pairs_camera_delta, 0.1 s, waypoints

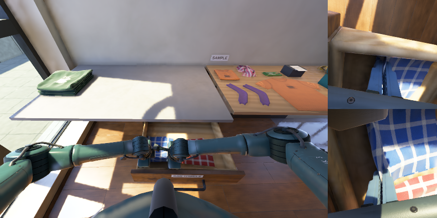R 26 252 633, -18 51 84, 1 -85 52, 4. L -81 249 637, 3 53 85, 0 -85 53, 4. Base. Head 0 41. Camera 1341, 0 -75 -66

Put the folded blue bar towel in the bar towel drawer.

R: position x=+0 y=+12 z=-2 rotation rx=-5.6 ry=-0.2 rz=-0.1 grip=-2 | L: position x=-1 y=+13 z=-2 rotation rx=-5.5 ry=+0.0 rz=-0.1 grip=-4 | base forward=+0 left=-1 turn_left=+0.0 | head pan=+0.0 tilt=+0.7
